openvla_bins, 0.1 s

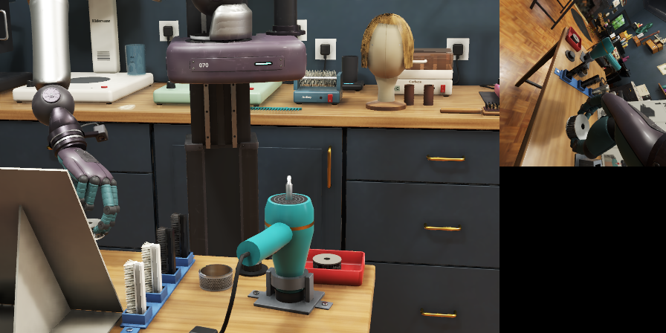R -280 103 1330, -10 99 -3, 83 7 -56, 42, tips 15 16 124, 24 73 125, 6 73 125, -10 43 56, -22 42 51. Base. Camera 497, -2 -97 -25

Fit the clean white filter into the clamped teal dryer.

144 118 130 128 125 127 70 128 128 128 128 128 128 128 128 128 128 128 128 128 128 128 128 128 128
